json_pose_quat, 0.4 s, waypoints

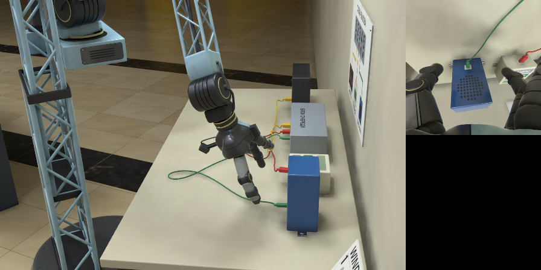R 348 -712 905, 41 -11 -91, 56 81 15, 125, tips 0 -77 177, 30 125 157, 0 72 178, -30 122 160. Base. Camera -224 -1783 1579, 33 85 -41, 92 -39 -5
{"arm": {"position": [0.348, -0.712, 0.905], "rotation": [0.216, 0.305, 0.927, 0.011], "gripper": 0.125, "thumb": [0.000, -0.077, 0.177], "index": [0.030, 0.125, 0.157], "middle": [0.000, 0.072, 0.178], "ring": [-0.030, 0.122, 0.160]}, "base": [0.000, 0.000, 0.000]}

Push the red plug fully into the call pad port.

{"arm": {"position": [0.362, -0.695, 0.916], "rotation": [0.238, 0.300, 0.924, -0.005], "gripper": 0.098, "thumb": [0.000, -0.066, 0.175], "middle": [0.000, 0.054, 0.178], "ring": [-0.030, 0.125, 0.157]}}
